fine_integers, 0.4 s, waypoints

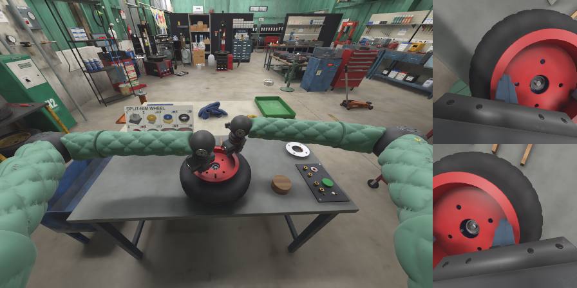R 679 -94 914, 21 15 -97, 57 -82 -1, 0. L 580 52 916, 22 13 -97, 57 -82 2, 0. Base. Camera 150 -5 1426, 77 -4 -63, -5 -100 0
67948,-9381,91429,-28940,-9051,-3755,0,57968,5180,91617,-29172,-9075,-3882,0,0,0,0

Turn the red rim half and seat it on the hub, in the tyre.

68475,-9870,91379,-29011,-9098,-3829,104,57915,5293,91363,-29043,-9066,-3788,0,0,5,3
